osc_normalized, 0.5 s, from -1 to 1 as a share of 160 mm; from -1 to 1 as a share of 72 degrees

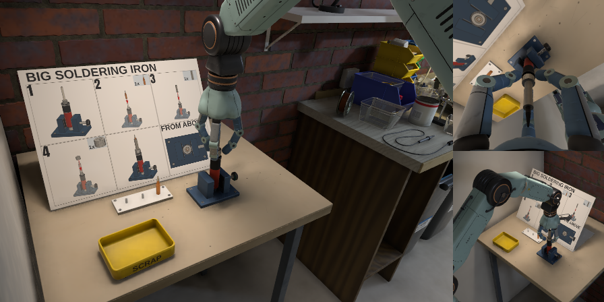R 551 60 126, 0 0 -100, -90 -44 0, 28, tips 0 -22 146, 19 11 146, -20 11 146. Base. Camera -31 351 491, 76 -42 -49, -43 -90 9

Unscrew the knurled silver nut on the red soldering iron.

[0.000, 0.000, 0.000, 0.000, 0.000, 0.035, 0.77, 0.000, 0.041, 0.004, -0.036, -0.022, 0.004, 0.038, -0.019, 0.001, 0.000, 0.000, 0.000]
